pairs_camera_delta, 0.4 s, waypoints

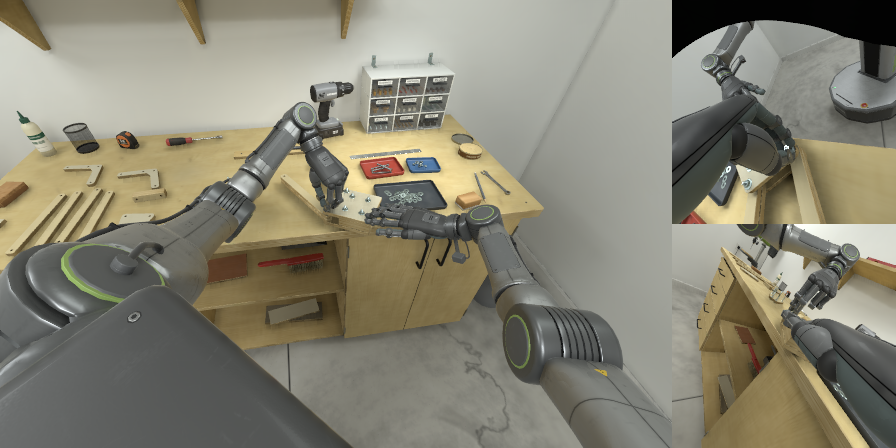R 176 59 847, -33 52 79, -80 -60 6, 27, tips 66 123 89, 30 164 123, 5 172 131, -20 166 123, -47 145 104. L -28 -59 870, 0 72 70, -72 -48 50, 1, tips 20 -45 148, 28 -64 149, 7 -63 148, -12 -51 67, -26 -50 60. Camera 1545, 0 -72 -70

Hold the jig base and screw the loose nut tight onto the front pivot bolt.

R: position x=+1 y=+4 z=+3 rotation rx=-1.1 ry=+0.9 rz=-0.7 grip=-15 thumb thumb_x=+0 thumb_y=+0 thumb_z=+0 index index_x=+0 index_y=+1 index_z=-1 middle middle_x=+0 middle_y=-11 middle_z=+8 ring ring_x=+0 ring_y=+0 ring_z=+0 little little_x=+0 little_y=+0 little_z=+0 | L: position x=+0 y=-1 z=-1 rotation rx=-0.2 ry=-7.1 rz=-6.9 grip=+4 thumb thumb_x=+0 thumb_y=+2 thumb_z=+0 index index_x=+0 index_y=-2 index_z=+0 middle middle_x=+0 middle_y=-2 middle_z=+0 ring ring_x=+0 ring_y=+0 ring_z=+0 little little_x=+1 little_y=+0 little_z=+0
